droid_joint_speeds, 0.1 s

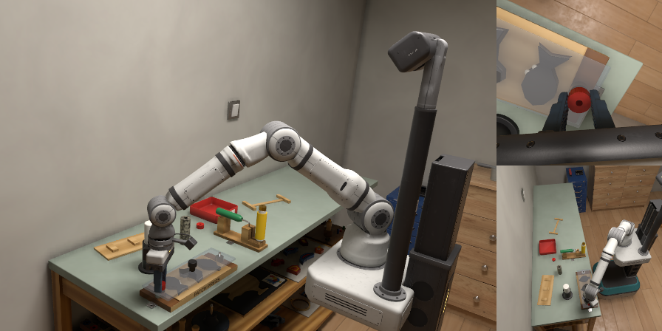R joints -52 50 77 0 53 24, 461 509 855, 0 0 -100, -46 89 0, 28. Torso joints 474. Base. Camera -323 1311 1564, 52 -80 -29, -82 -56 8

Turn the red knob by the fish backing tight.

[0.01, -0.01, 0.03, 0.04, -0.04, 2.21, 0.77, 0.000, 0.000, 0.000, 0.00]
